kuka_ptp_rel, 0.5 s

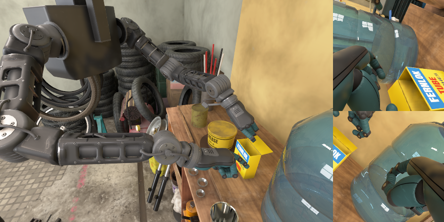R joints 47 45 -62 84 40 -21 12, 696 -204 199, 46 7 -89, 74 53 42, 0, tips 33 78 95, 29 110 122, 6 40 64, -10 37 59. L joints 49 6 -47 63 19 -51 -25, 732 25 204, 48 31 -82, -55 83 -1, 30, tips 16 -15 107, 16 -78 107, 6 -44 74, -10 -40 66. Torso joints 474. Base. Camera 695 -572 622, -40 77 -50, 90 44 -4

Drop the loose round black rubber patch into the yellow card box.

R: PTP_REL {A1 0.12, A2 -0.04, A3 -0.06, A4 -0.13, A5 0.12, A6 0.04, A7 -0.10}
L: PTP_REL {A1 -4.14, A2 4.71, A3 0.34, A4 16.66, A5 -1.93, A6 -9.82, A7 4.12}
L: GRIP(30.5)
